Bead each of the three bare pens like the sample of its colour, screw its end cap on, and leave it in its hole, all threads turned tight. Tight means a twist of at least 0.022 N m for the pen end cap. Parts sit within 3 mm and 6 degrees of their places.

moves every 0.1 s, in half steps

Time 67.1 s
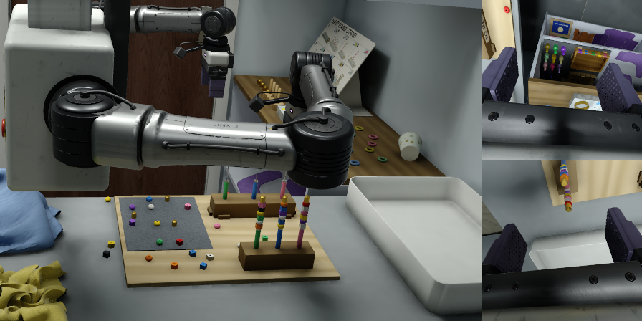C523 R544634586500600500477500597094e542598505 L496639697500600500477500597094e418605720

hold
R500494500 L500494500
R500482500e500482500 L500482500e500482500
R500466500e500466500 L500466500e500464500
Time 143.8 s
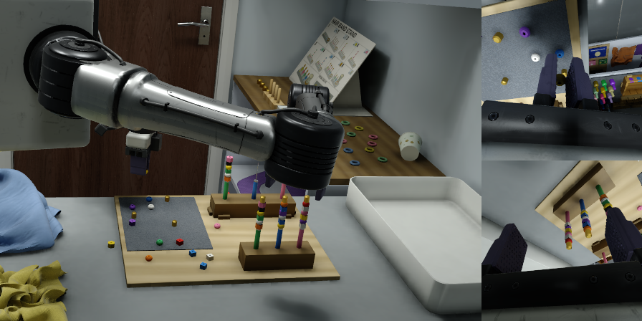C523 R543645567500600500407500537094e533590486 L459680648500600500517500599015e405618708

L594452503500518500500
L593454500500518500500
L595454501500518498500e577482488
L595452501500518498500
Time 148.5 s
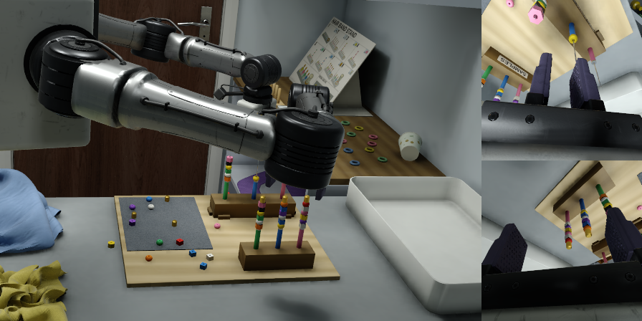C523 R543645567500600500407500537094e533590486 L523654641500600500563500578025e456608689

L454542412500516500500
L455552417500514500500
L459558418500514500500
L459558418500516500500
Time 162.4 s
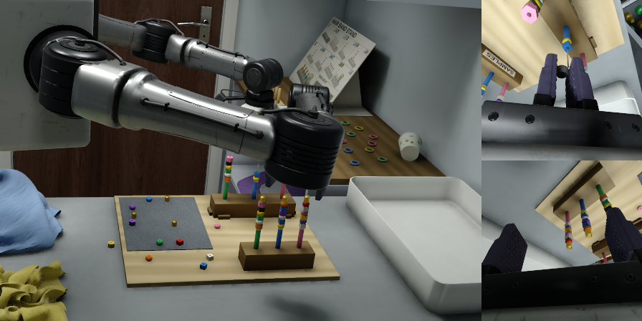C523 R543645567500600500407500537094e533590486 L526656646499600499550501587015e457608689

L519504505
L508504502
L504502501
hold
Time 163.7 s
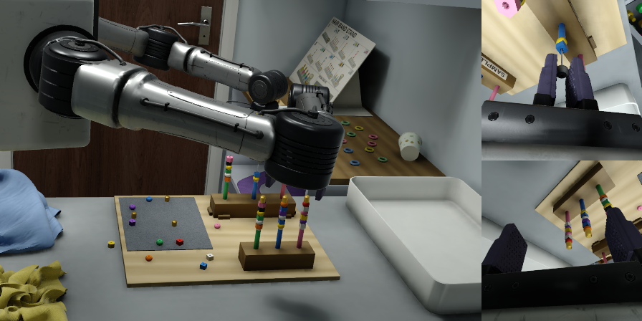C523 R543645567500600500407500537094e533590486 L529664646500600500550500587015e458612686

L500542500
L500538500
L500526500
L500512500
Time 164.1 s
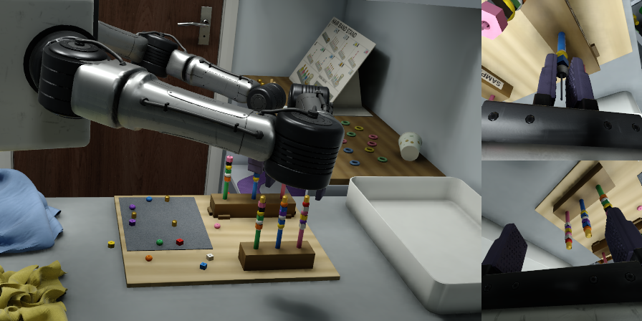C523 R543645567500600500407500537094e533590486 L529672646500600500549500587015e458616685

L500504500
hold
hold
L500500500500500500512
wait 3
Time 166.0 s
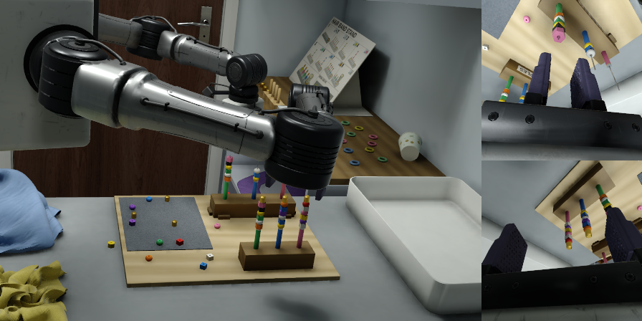C523 R543645567500600500407500537094e533590486 L513653639501600500573499568027e452607693

L407528458500536502500
L411542459500536502500
L415552460500536502500
L416558463500536502500
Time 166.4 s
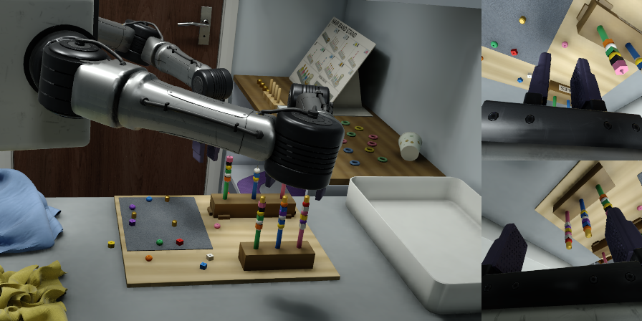C523 R543645567500600500407500537094e533590486 L494662631500600500588500547027e445612696

L418558463500536500500
L420558464500536500500
L420558464500536500500
L420558464500536502500
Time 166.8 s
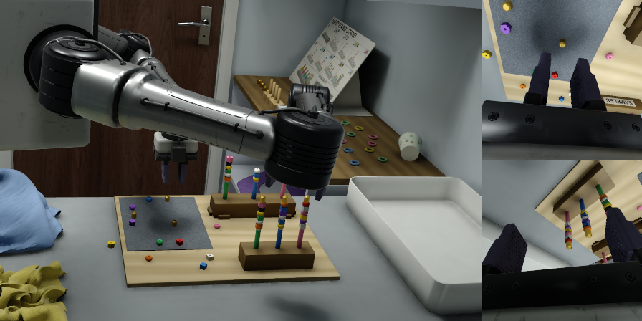C523 R543645567500600500407500537094e533590486 L479674624500600500597500525027e440619696

L420558464500534502500e485532492
L422556464500534500500
L428552468500532500500
L446536476500520500500
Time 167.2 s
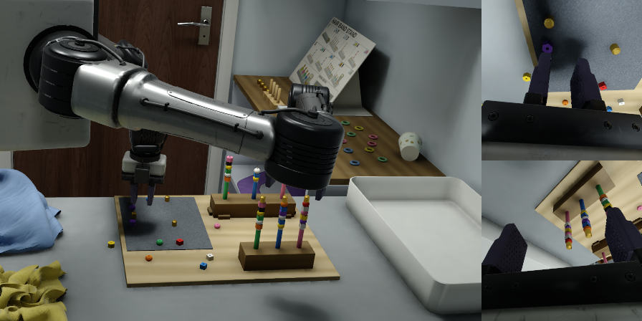C523 R543645567500600500407500537094e533590486 L461687616500600500600500498027e437627694

L467522486500508500500
L485512492
L495506497
hold
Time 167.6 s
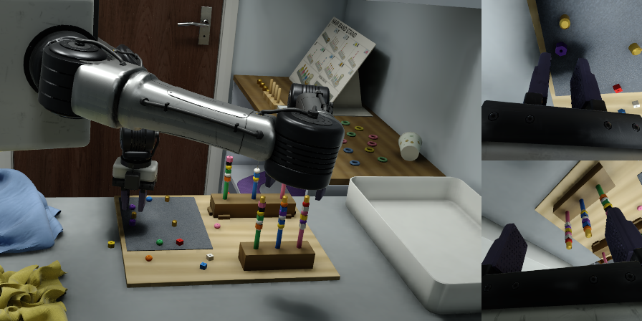C523 R543645567500600500407500537094e533590486 L457689615500600500600500496027e436630692

hold
hold
L500522500
L500542500500502500500
L498548500
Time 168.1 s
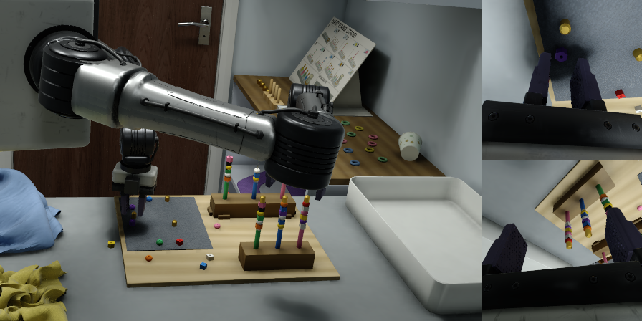C523 R543645567500600500407500537094e533590486 L457692615500600500600500496027e435631692

L500538500
L500528500
L500518500
hold
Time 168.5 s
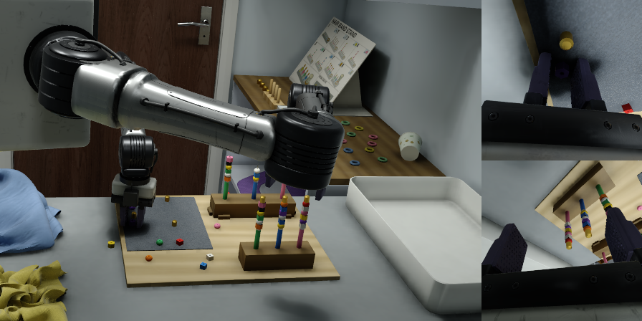C523 R543645567500600500407500537094e533590486 L457700615500600500600500495027e434634690

hold
L500500502500500500482
hold
L500500500
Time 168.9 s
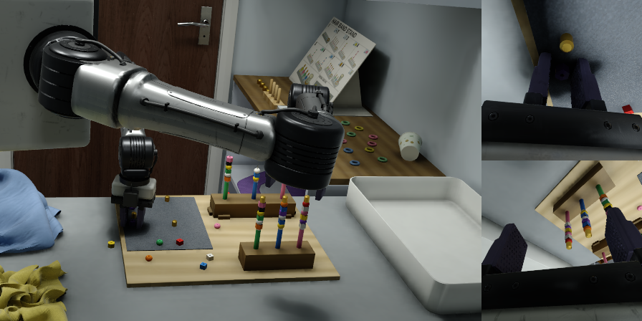C523 R543645567500600500407500537094e533590486 L457700615500600500600500495027e433634691

hold
hold
hold
hold
hold
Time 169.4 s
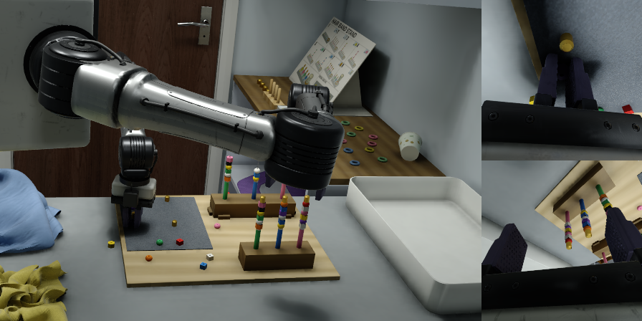C523 R543645567500600500407500537094e533590486 L457700615500600500600500495014e434634690

L507478504
L517454508500498500500
L543436519500494500500
L565430528500492500500
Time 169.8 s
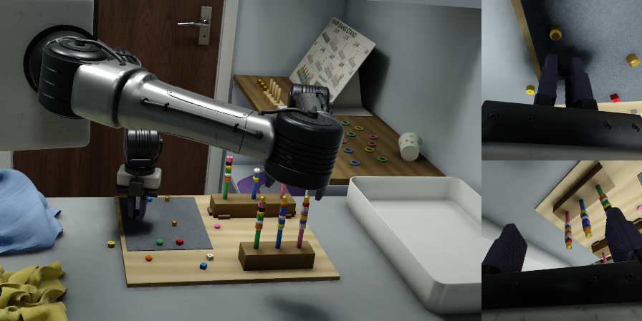C523 R543645567500600500407500537094e533590486 L462692617500600500600500497014e436630693

L580428536500490500500e530440520
L584430537500490500500
L584430537500490500500
L582430537500490500500
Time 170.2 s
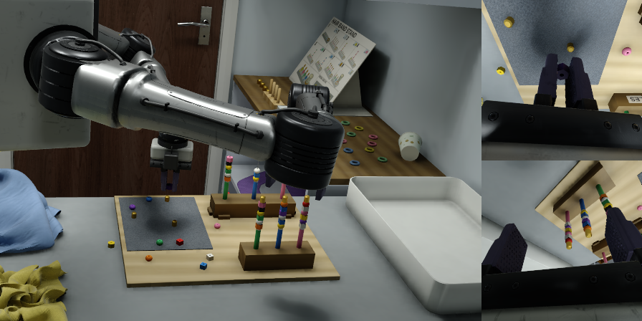C523 R543645567500600500407500537094e533590486 L477678623500600500600500503014e442617696

L581432539500490500500
L584432537500490500500
L585434538500490500500
L585438538500490500500
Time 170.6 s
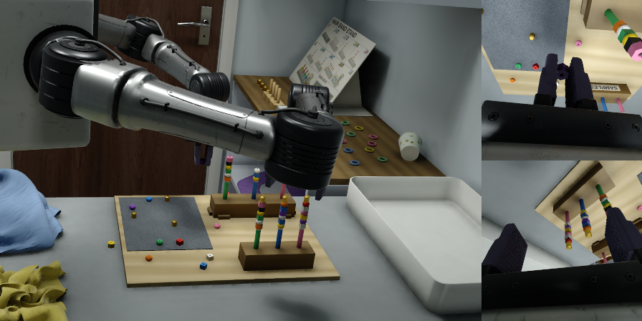C523 R543645567500600500407500537094e533590486 L497662632500600500599500512014e447608696

L591452541500490500500
L598470545500490500500
L600494543500490498500
L595510542500490498500e540490471
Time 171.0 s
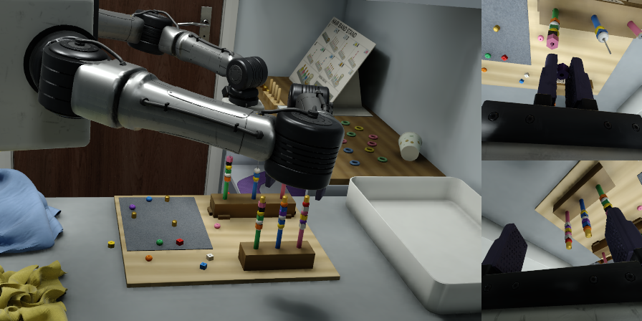C523 R543645567500600500407500537094e533590486 L518655641499600499598501519014e454603693

L570514532e531492477
L544510521502496499500e521498482
L520508509e509506490
L509504504e503506495
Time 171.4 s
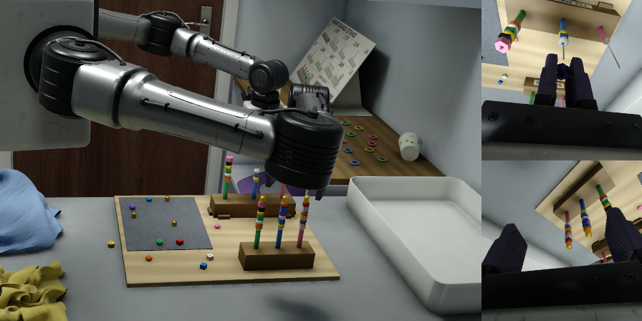C523 R543645567500600500407500537094e533590486 L529657646500600500597500523014e459603688

Le500498500
hold
hold
hold
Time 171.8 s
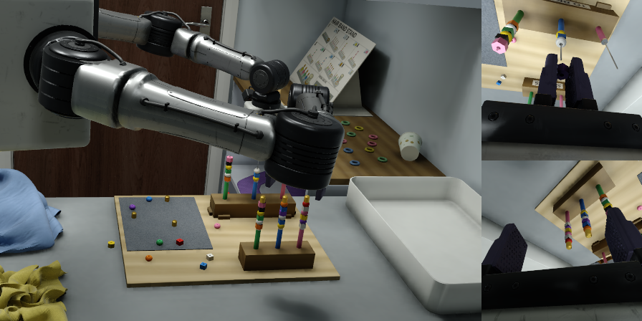C523 R543645567500600500407500537094e533590486 L529657647500600500597500523014e459603688

L498510500
L498520500
L500522500
L500518498
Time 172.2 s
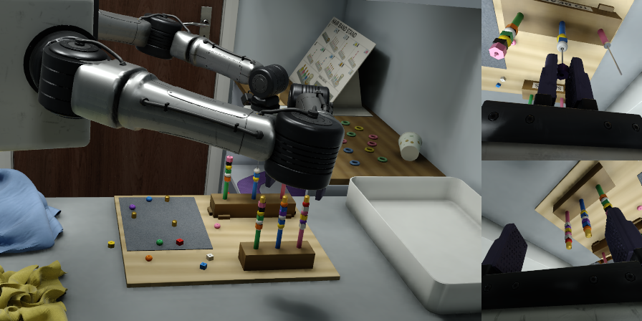C523 R543645567500600500407500537094e533590486 L529660646500600500597500523014e459604688

L500526500
L500538500
L500540500
L500534500
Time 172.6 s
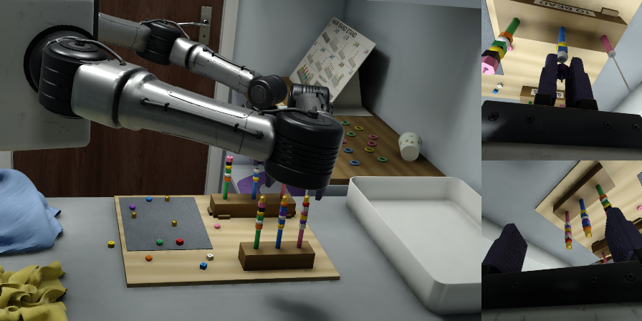C523 R543645567500600500407500537094e533590486 L529666646500600500597500523014e459608687

L500520502
hold
hold
hold
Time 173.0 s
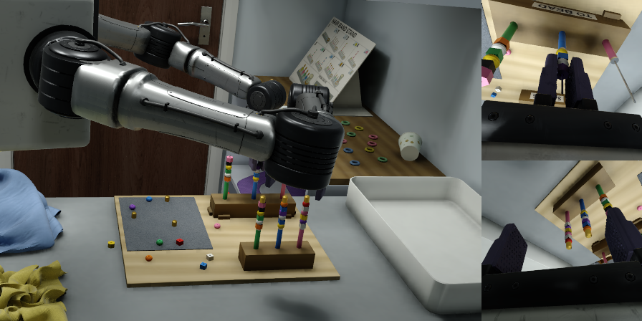C523 R543645567500600500407500537094e533590486 L529670646500600500597500523014e459609686

L500500500500500500510
hold
hold
hold
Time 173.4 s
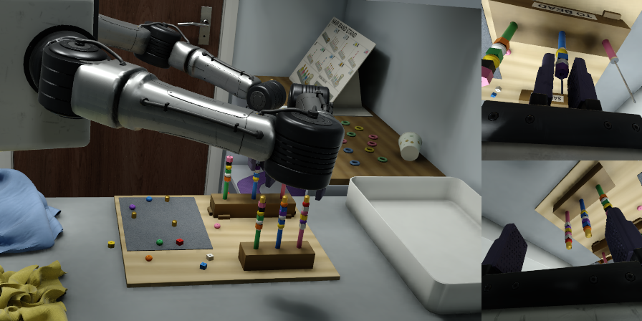C523 R543645567500600500407500537094e533590486 L529670646500600500597500523020e459609686

hold
hold
L500488500
L500468500
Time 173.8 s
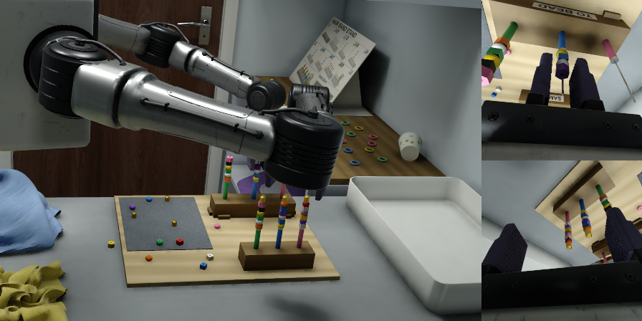C523 R543645567500600500407500537094e533590486 L529670646500600500597500523024e459609686

L500448498500502500500
L499440496500506500500
L492450475500512500500
L480474441500516500500
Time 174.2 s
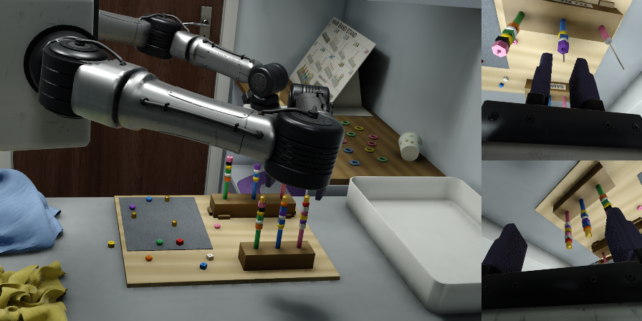C523 R543645567500600500407500537094e533590486 L529659646500600500598500520024e459604688

L468496414500520500500
L463510400500522500500e523508475
L463520400500524502500e526510469
L464532405500524502500
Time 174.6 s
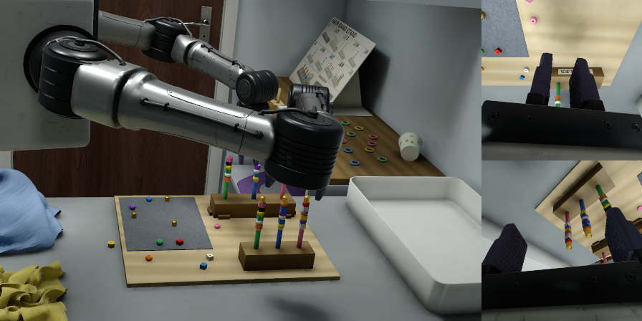C523 R543645567500600500407500537094e533590486 L521659625500600501600500502024e464605683

L465546409498522500500
L467554409498522500500
L468556412500524500500
L468556414500524500500
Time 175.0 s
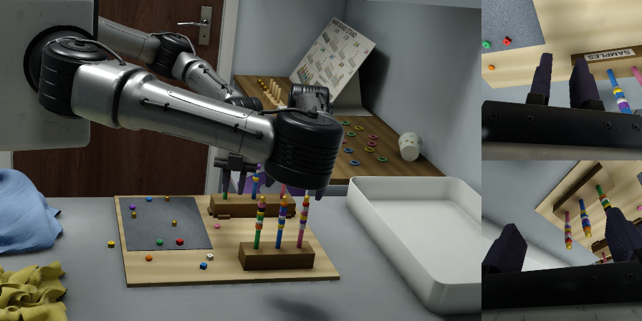C523 R543645567500600500407500537094e533590486 L513670605500600500599500485024e469613673

L466556413500524500500
L466556413500522500500
L468556414500522500500
L469554416500522500500
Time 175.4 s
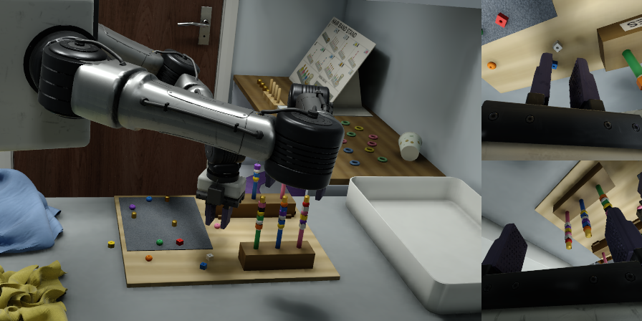C523 R543645567500600500407500537094e533590486 L506682587500600500595500469024e473621660

L474546430500518500500
L481530454
L491516477498504500500
L496508491
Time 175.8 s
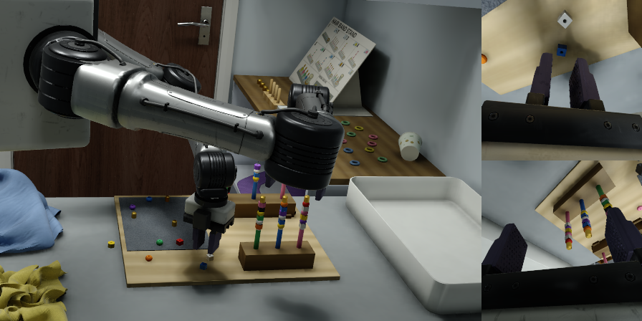C523 R543645567500600500407500537094e533590486 L502689576500600500592500460024e474627651

L499504496500500500500
hold
hold
hold
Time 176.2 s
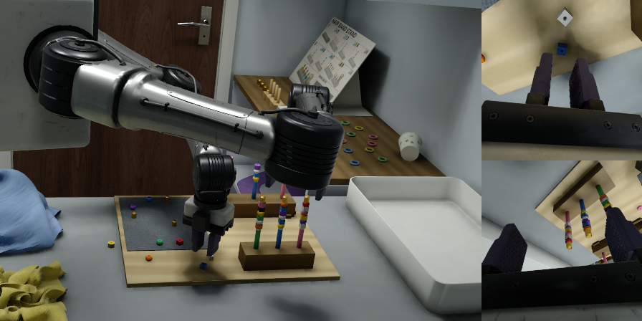C523 R543645567500600500407500537094e533590486 L501690575500600500592500460024e474627650

L500520500
L500540500
L498546500
L498540500
